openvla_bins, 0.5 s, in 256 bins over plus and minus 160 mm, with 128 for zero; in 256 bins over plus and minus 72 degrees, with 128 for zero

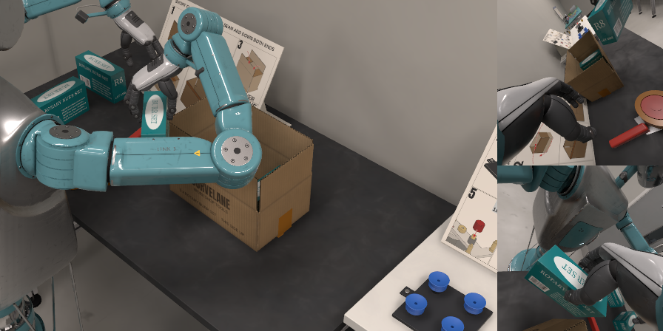R -198 -106 1528, 0 77 64, -100 4 -6, 44, tips 16 16 125, 21 75 126, 4 75 126. L -261 -247 1801, 1 76 65, -90 -27 33, 57, tips 15 -11 125, 21 -82 126, 4 -83 125. Base. Camera 1984, 0 -77 -64

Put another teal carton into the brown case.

216 87 143 128 169 162 78 128 131 127 128 126 127 128 127 128 128 128 128 128 128 128 151 128 128 128 128 128 128 128 128 128 128 128 128
